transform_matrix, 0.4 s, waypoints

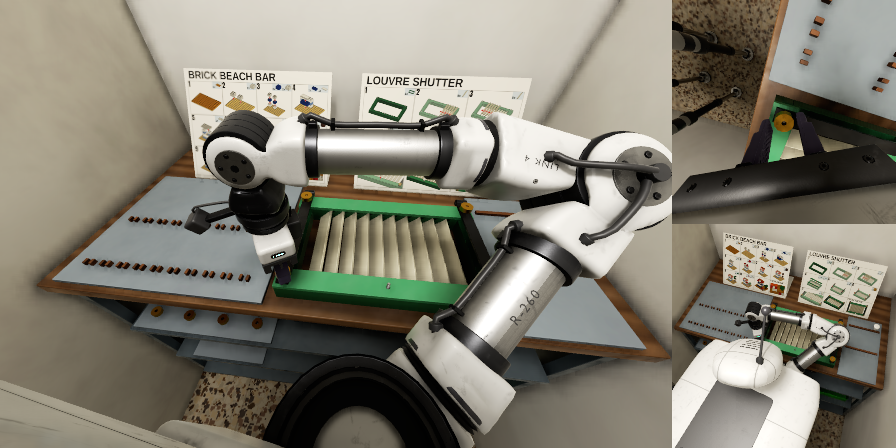R 447 164 896, 0 0 -100, 79 61 0, 35. Base. Camera 249 18 1240, 68 16 -72, 22 -97 0
matrix: -0.609 0.793 0.000 0.447 0.793 0.609 0.005 0.164 0.004 0.003 -1.000 0.896; gripper: 0.035
base: 0.000 0.000 0.000

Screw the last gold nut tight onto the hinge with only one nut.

matrix: -0.959 0.284 0.006 0.447 0.284 0.959 0.001 0.164 -0.005 0.003 -1.000 0.895
